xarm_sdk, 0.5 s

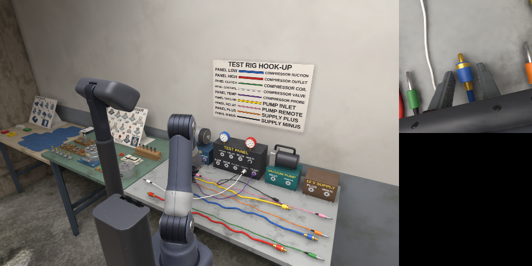R 390 233 837, 0 50 -87, 100 0 0, 35. Base. Camera -466 -441 1643, 77 49 -41, 52 -85 -3
arm.set_servo_cartesian([389.8, 232.8, 836.8, 180.0, -29.8, 89.9])
arm.set_gripper_position(274)
base.move(0.0, 0.0, 0.0)

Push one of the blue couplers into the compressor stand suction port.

arm.set_servo_cartesian([389.9, 232.5, 836.1, 180.0, -30.3, 89.9])
arm.set_gripper_position(3)
